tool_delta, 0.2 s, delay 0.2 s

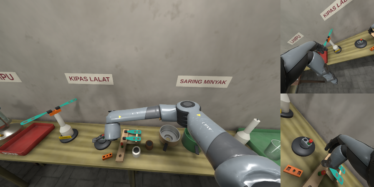R -180 562 402, -3 100 9, -27 -9 96, 36, tips 16 21 123, 26 73 125, 6 73 125, -13 40 66. L -509 242 139, 0 100 0, 26 0 -96, 96, tips 17 13 122, 29 -106 123, 6 -107 125, -18 -107 121. Base. Camera 695, 0 51 86, 100 0 0

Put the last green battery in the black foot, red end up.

R458469524502499499499t500500500i500500500m500499500r500500500 L499500500 B500500500
